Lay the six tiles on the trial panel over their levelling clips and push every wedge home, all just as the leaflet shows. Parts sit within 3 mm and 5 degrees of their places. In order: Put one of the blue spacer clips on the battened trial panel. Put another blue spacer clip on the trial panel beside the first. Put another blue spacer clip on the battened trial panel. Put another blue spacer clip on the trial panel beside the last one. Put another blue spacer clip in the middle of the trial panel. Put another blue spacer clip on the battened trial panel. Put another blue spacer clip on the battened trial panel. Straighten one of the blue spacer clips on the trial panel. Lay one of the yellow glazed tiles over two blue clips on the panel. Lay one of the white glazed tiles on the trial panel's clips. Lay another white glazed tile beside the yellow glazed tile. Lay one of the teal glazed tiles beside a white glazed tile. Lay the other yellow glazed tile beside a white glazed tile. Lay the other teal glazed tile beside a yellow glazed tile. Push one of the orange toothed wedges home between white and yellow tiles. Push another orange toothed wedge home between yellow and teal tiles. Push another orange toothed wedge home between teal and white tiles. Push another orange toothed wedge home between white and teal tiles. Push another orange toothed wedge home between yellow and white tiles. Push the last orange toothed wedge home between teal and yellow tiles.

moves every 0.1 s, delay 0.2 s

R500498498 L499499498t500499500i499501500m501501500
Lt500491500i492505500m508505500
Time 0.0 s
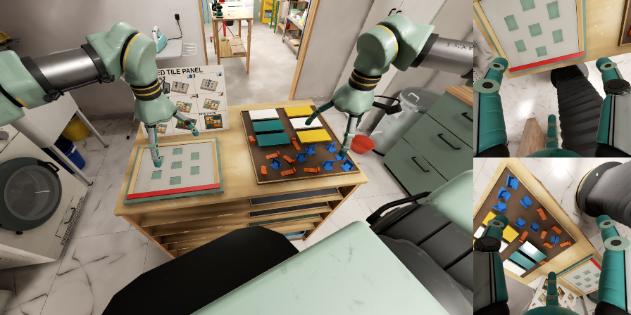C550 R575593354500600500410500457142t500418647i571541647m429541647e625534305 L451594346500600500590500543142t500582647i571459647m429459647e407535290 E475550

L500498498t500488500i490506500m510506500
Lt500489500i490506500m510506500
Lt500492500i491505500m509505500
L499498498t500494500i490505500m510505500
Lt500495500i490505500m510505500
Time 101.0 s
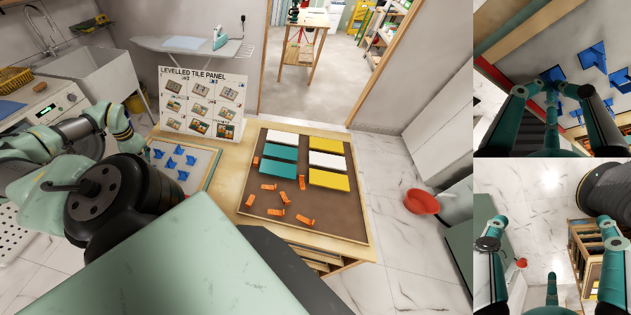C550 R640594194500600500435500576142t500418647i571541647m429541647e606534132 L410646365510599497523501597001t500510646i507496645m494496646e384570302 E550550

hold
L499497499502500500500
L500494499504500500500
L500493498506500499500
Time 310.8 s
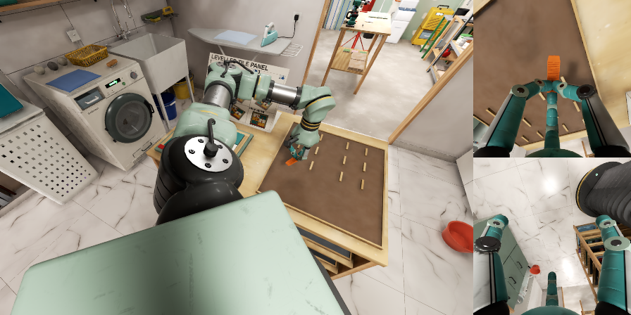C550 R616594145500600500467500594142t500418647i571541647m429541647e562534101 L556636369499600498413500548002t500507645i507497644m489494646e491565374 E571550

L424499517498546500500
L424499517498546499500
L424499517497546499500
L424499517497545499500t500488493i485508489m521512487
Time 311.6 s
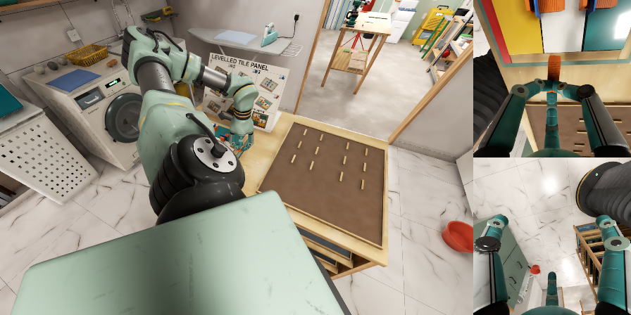C550 R617594145500600500467500594142t500418647i571541647m429541647e562534101 L501637381497600495508505600002t500507645i507498644m490493646e447543366 E571550

L424499516497546498500
L426499516498545498500
L428499516498544498500e479490481
L428498516498543498500
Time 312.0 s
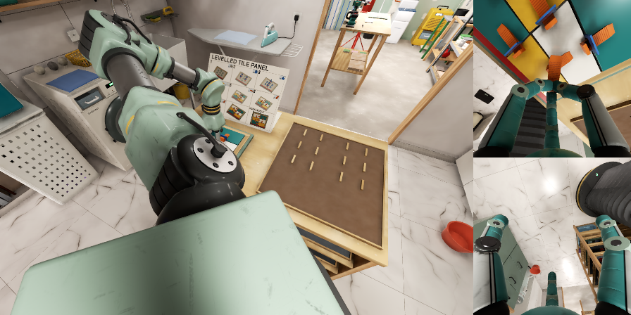C550 R617594145500600500467500594142t500418647i571541647m429541647e563534101 L474637387497600493561508579002t500507645i507498644m490493646e435535357 E571550

L431499516497542497500m519513487
L437499514497538498500
L449500511498531498500
L464501507499522499500
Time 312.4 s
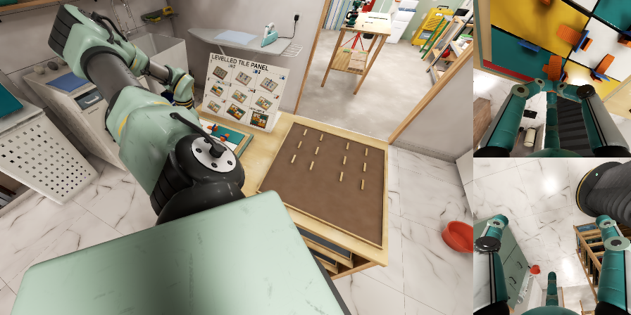C550 R617594146500600500467500594142t500418647i571541647m429541647e563533101 L451637393496600492590507543002t500507645i507498644m490493646e428532351 E571550

L478502505499514499500t500489494i486506491m517513488
Lt500492496i490504494m513511491
L497500500500503500500
hold
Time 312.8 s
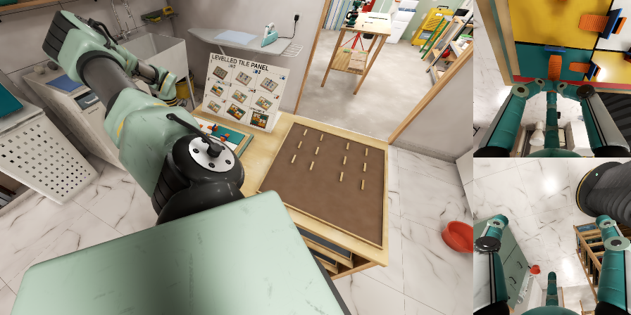C550 R617594145500600500467500594142t500418647i571541647m429541647e563533101 L436637396495600491599506512002t500507645i507498644m490493646e426534349 E571550

Lt500491495
hold
hold
hold
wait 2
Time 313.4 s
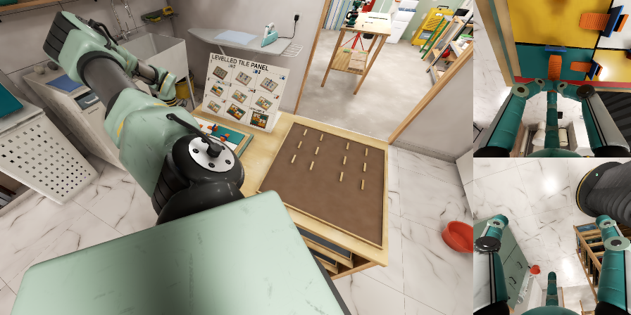C550 R617594145500600500467500594142t500418647i571541647m429541647e563533101 L436638396495599491599506510002t500508645i507498644m489494646e426534349 E571550

hold
hold
L499498499
L499498498
hold
hold
Lm512511492
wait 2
L499504499500499500500
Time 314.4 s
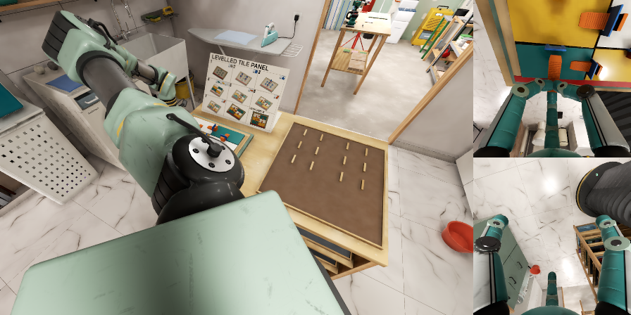C550 R617594145500600500467500594142t500418647i571541647m429541647e563533101 L436637396495599491599506510002t500508645i507498644m489494646e425534349 E571550

L499510499500497500500e500510503
L500515499500496500500
L500515499
L499513499
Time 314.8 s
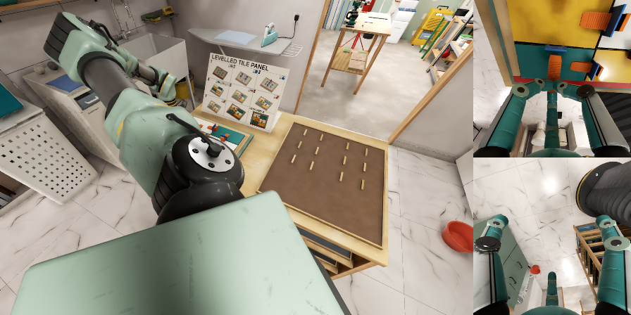C550 R617594146500600500467500594142t500418647i571541647m429541647e563533101 L436639396495599491599506511002t500508645i507498644m489494647e426535349 E571550

L499509500
L500505500
L500503500
L500501500
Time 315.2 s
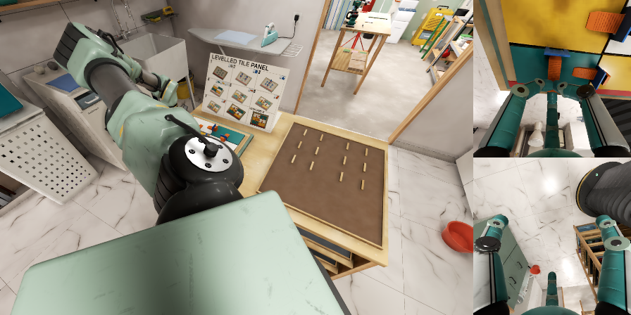C550 R617594145500600500467500594142t500418647i571541647m429541647e563533101 L436644396495599491599506514002t500508645i507498644m489494647e426539350 E571550

L500500501
L501499503
L502499504
L503500507
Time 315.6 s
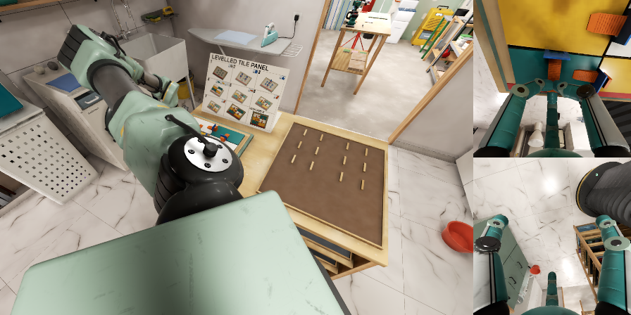C550 R617594145500600500467500594142t500418647i571541647m429541647e563533101 L436646396495599491599506514002t500508645i507498644m489494647e427540351 E571550

L504501508501500499500
L504502509502500499500
L504502509503500499500
L503501508
